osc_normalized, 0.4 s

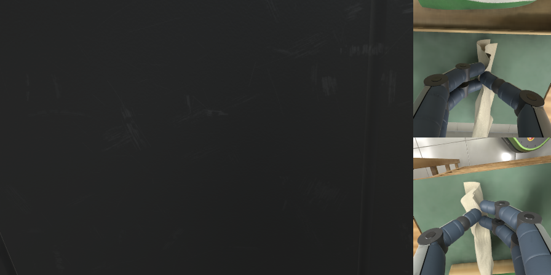R 519 37 137, 1 -1 -100, -74 67 -1, 0, tips 0 -10 144, 12 6 145, -12 2 146. L 678 218 133, 1 0 -100, 74 -67 1, 0, tips 0 6 142, 12 -5 145, -12 -6 144. Base. Camera -263 -30 635, 93 11 -35, 7 -99 -12

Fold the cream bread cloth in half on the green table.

[-0.081, 0.068, -0.120, -0.024, -0.011, 0.000, 0.99, 0.000, 0.000, 0.000, 0.000, 0.000, 0.000, 0.000, 0.000, 0.000, -0.098, 0.088, -0.115, -0.024, -0.017, -0.001, 1.00, 0.000, 0.000, 0.000, 0.000, 0.000, 0.000, 0.000, 0.000, 0.000, 0.000, 0.000, 0.000]
